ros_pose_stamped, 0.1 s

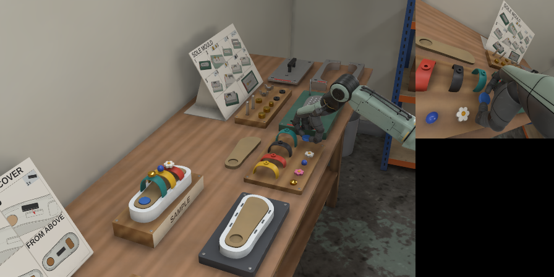R 556 -11 49, 0 0 -100, 95 -31 0, 14, tips 23 33 129, 24 78 130, 8 54 76, -14 51 68. Base. Camera -125 1301 879, 57 -66 -49, -77 -64 -4
pose: {position: {x: 0.5565, y: -0.0114, z: 0.0487}, orientation: {x: 0.811, y: 0.585, z: 0.001, w: 0.001}}
gripper: {position: 0.0137}
thumb: {thumb_x: 0.0225, thumb_y: 0.0332, thumb_z: 0.1288}
index: {index_x: 0.0238, index_y: 0.0783, index_z: 0.1299}
middle: {middle_x: 0.0081, middle_y: 0.0537, middle_z: 0.0759}
ring: {ring_x: -0.0138, ring_y: 0.0514, ring_z: 0.0678}
base: {forward: 0.0000, left: 0.0000, turn_left: 0.000}

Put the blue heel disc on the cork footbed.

pose: {position: {x: 0.5527, y: 0.0097, z: 0.0856}, orientation: {x: 0.811, y: 0.586, z: 0.000, w: 0.000}}
gripper: {position: 0.0000}
thumb: {thumb_x: 0.0227, thumb_y: 0.0375, thumb_z: 0.1263}
index: {index_x: 0.0246, index_y: 0.0726, index_z: 0.1279}
middle: {middle_x: 0.0081, middle_y: 0.0530, middle_z: 0.0764}
ring: {ring_x: -0.0137, ring_y: 0.0505, ring_z: 0.0683}
base: {forward: -0.0001, left: 0.0000, turn_left: 0.000}
